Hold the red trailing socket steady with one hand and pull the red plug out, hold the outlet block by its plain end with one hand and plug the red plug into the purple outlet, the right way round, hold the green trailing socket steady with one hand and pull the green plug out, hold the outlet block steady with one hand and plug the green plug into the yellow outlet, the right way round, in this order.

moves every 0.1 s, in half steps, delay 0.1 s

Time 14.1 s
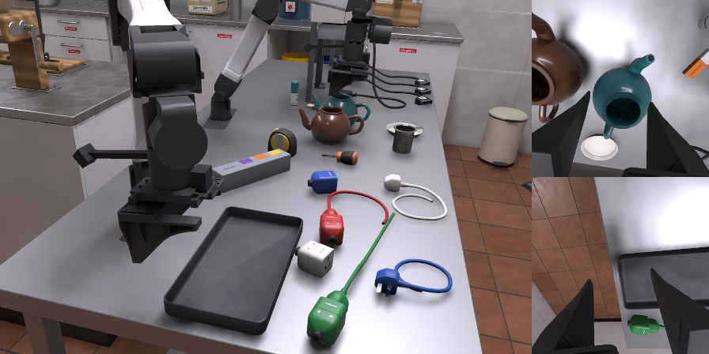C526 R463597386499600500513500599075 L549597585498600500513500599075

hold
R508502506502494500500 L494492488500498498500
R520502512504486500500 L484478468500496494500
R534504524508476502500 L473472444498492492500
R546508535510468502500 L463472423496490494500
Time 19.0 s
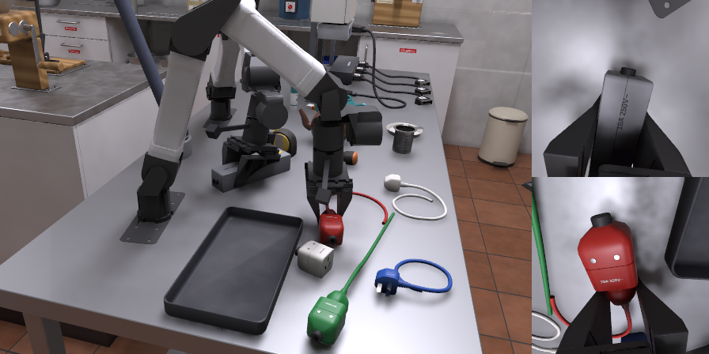C526 R532624440500600506400500499033 L479620481478595480435501576044

L482508520500532500500
L486508526500540500500
L482508534500548500500
L482508536500554500500
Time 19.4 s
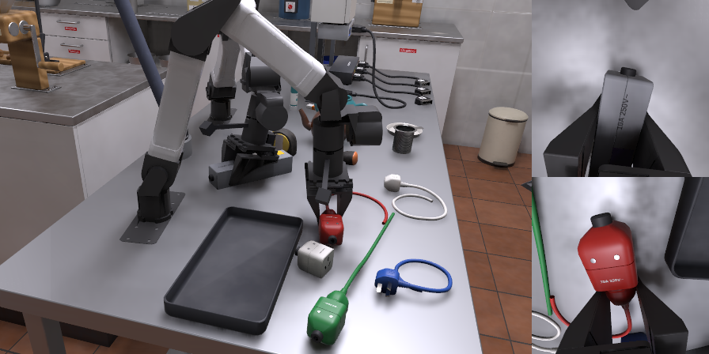C526 R532624440500600506400500499033 L476620485475596484453502588044

L483508542500558500500
L487508544500562500500
L491508548500566500500
L497510548498568500500
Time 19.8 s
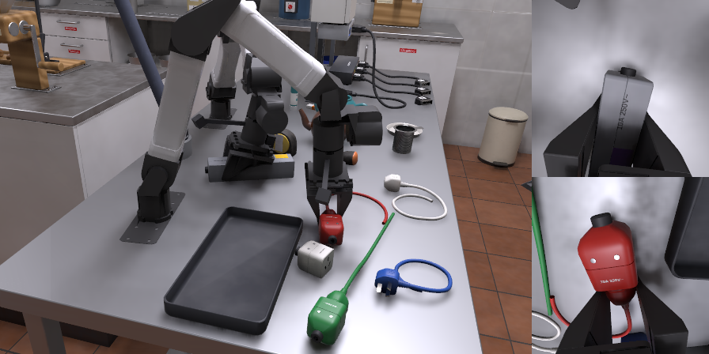C526 R532624440500600506400500499033 L474621492472596494489503599044

L501510550498570500500
L505508550500572500500
L509508546500572500500
L511508544500572500500
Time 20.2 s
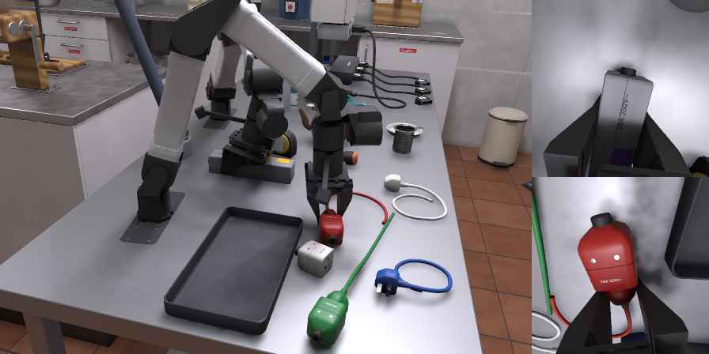C526 R532624440500600506400500499033 L475621501474596505534504594044

L513508544500572500500
L517508540500570500500
L520506536500566500500
L522506532500562500500
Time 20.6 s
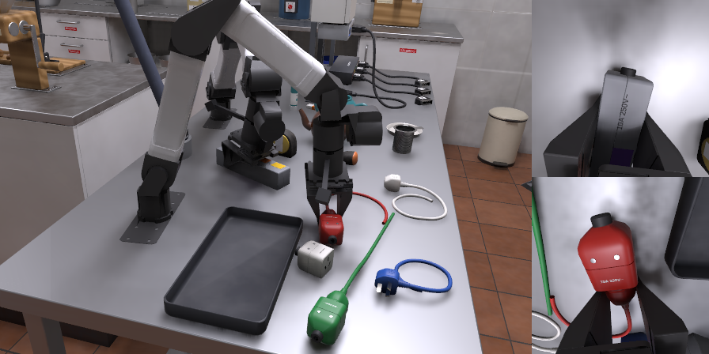C526 R532624440500600506400500499033 L479622509480597514571504570044

L522508526502556500500
L524508522502550500500
L520506518502544500500
L516506514502538500500
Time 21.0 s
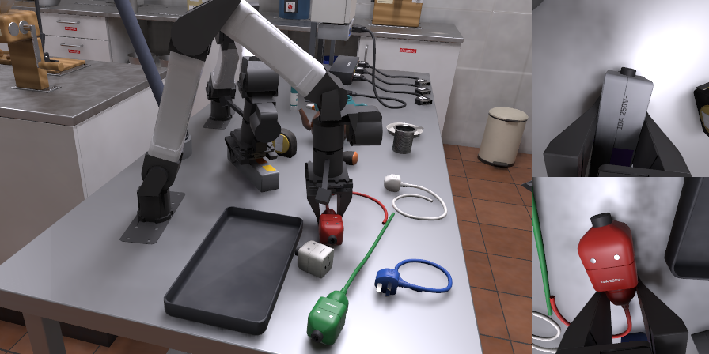C526 R532624440500600506400500499033 L484622513487597519591504542044

L510506512502530500500
L508506510502522502500
L504506508502514502500
hold
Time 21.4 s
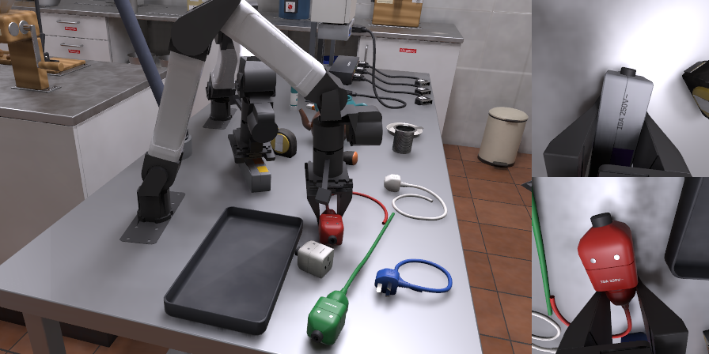C526 R532624440500600506400500499033 L486622514491598520596503526044

hold
R496490500 L498506506504504502518
R496474502500502502500 L498504506
R492448510500508498500 L496492506
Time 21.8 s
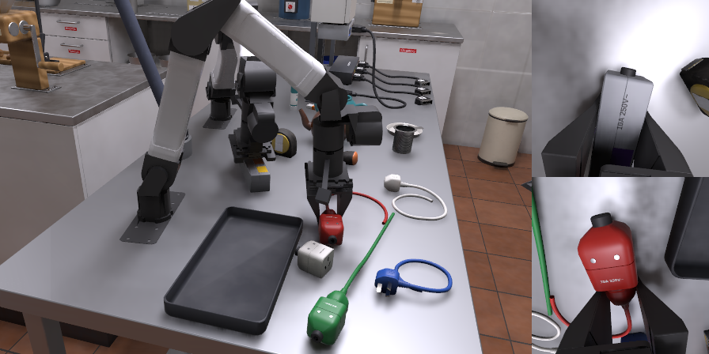C526 R531623440499600506400499499033 L486622514491597521597503526062

R490426516498520494500 L498478502
R484420532500536492500 L500454496
R477428550502552494500 L500432492496504498500
R469438566506564498500 L500416494482500486500
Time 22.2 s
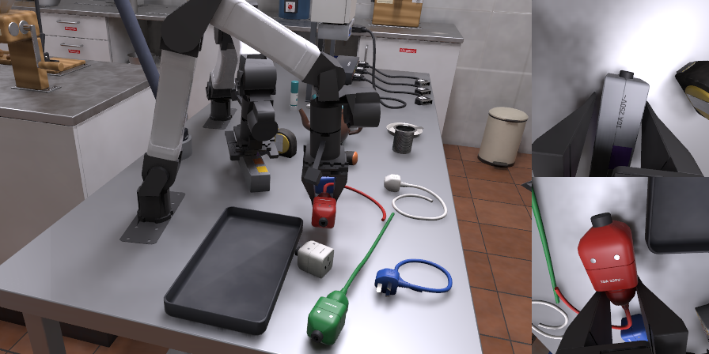C526 R528612444501600506401500516033 L486617515491597523597503525062

R463444576508572502500 L500410500468496474500
R459450587508578504500 L500408512456490463500
R455456597506580506500 L498414522451486457500
R455462607504580508500 L496428534449482455500
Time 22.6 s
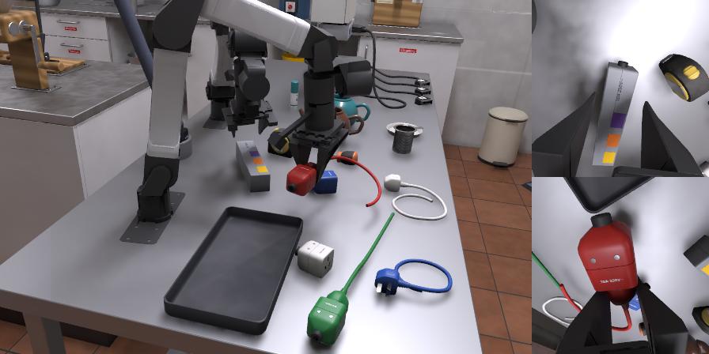C526 R521603459502600510420495560033 L486601515509600501595491529062

R454464611504580510500 L491438540447480455500
R456468617504580510500 L489446546441478459500
R454472617504578510500 L487450546437478461500
R454478617504578514500 L485456544432480465500
